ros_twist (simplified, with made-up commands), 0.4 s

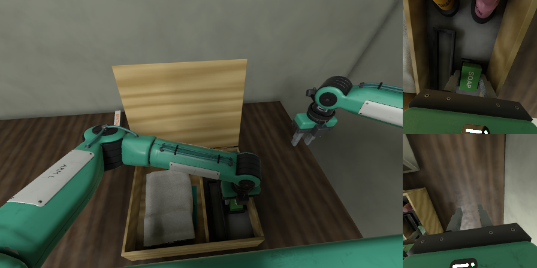R 502 -402 182, 0 0 -100, 1 -100 0, 38. L 364 -151 56, 1 1 -100, 0 -100 -1, 48. Base. Head -6 49. Camera 133 -11 686, 66 -6 -75, -10 -100 0

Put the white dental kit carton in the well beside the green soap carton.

right_twist: {linear: {x: 0.000, y: 0.000, z: 0.000}, angular: {x: 0.00, y: 0.00, z: 0.00}}
right_gripper: {position: 0.038}
left_twist: {linear: {x: 0.000, y: -0.001, z: 0.108}, angular: {x: 0.00, y: 0.00, z: 0.00}}
left_gripper: {position: 0.048}
cmd_vel: {linear: {x: 0.000, y: 0.000}, angular: {z: 0.000}}
head: {pan: 0.00, tilt: 0.00}
